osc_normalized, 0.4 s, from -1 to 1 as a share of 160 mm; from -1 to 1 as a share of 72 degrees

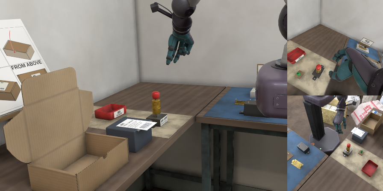R 484 -274 257, 35 1 -94, 2 -100 0, 42, tips 15 18 124, 24 75 126, 6 75 125, -10 40 66, -22 38 60. Base. Camera 93 828 431, 41 -88 -25, -91 -41 -6

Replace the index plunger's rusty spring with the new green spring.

[0.001, -0.003, -0.209, 0.000, 0.000, 0.000, 0.14, 0.000, 0.000, 0.000, 0.000, 0.000, 0.000, 0.000, 0.000, 0.000, 0.000, 0.000, 0.000, 0.000, 0.000, 0.000, 0.000, 0.000, 0.000]
